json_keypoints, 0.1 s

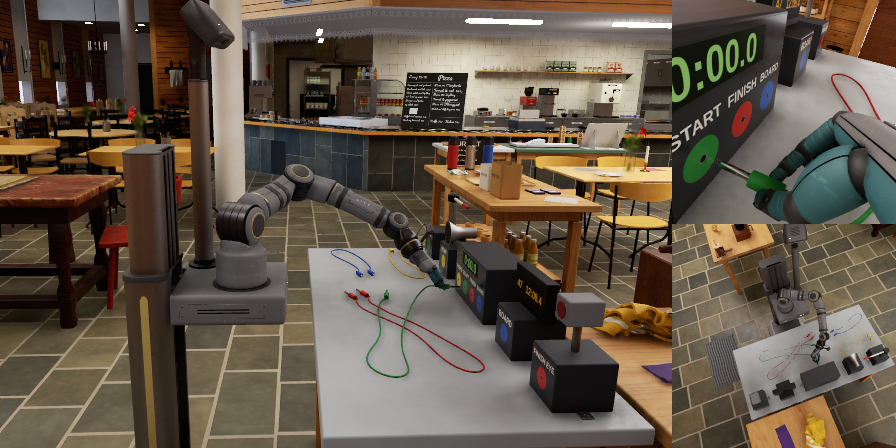R 608 67 51, 57 1 -82, 1 -100 0, 4, tips 15 27 104, 13 49 105, 6 38 53. Base. Camera 207 -1450 588, 6 97 -23, 100 -6 2
{"arm": {"points": [539.2, 66.4, 149.4, 607.8, 78.9, 51.0, 608.0, 55.2, 51.1], "thumb": [14.9, 27.0, 104.1], "index": [13.2, 48.9, 105.4], "middle": [5.7, 37.8, 52.6]}, "base": [0.0, 0.0, 0.000]}

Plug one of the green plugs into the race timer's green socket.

{"arm": {"points": [539.6, 66.1, 149.2, 608.2, 76.8, 50.9, 608.4, 56.8, 50.9], "thumb": [15.2, 35.1, 101.6], "index": [14.2, 40.0, 102.3], "middle": [5.7, 37.6, 53.0]}}
